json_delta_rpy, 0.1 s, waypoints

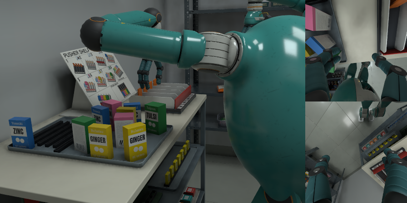R 310 -206 247, 0 0 -100, 0 100 0, 126, tips 0 -75 146, 12 74 147, -12 74 147. L 381 245 151, 0 4 -100, 46 -89 -4, 78, tips 0 48 146, 12 -46 147, -12 -47 147. Base. Camera -626 830 400, 83 -48 -27, -51 -86 -4

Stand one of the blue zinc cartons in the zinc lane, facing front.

{"right": {"position": {"x": 0.4, "y": 0.5, "z": -0.1}, "rotation": {"roll": 0.2, "pitch": 0.1, "yaw": -0.1}}, "left": {"position": {"x": -20.4, "y": 39.5, "z": 0.0}, "rotation": {"roll": -0.5, "pitch": -0.2, "yaw": -17.5}, "grip": 0.62, "thumb": {"thumb_x": 0.0, "thumb_y": 0.9, "thumb_z": 0.0}, "index": {"index_x": 0.0, "index_y": -0.2, "index_z": -0.4}, "middle": {"middle_x": 0.0, "middle_y": -0.5, "middle_z": -0.6}}, "base": {"forward": 0.3, "left": 0.1, "turn_left": 0.0}}
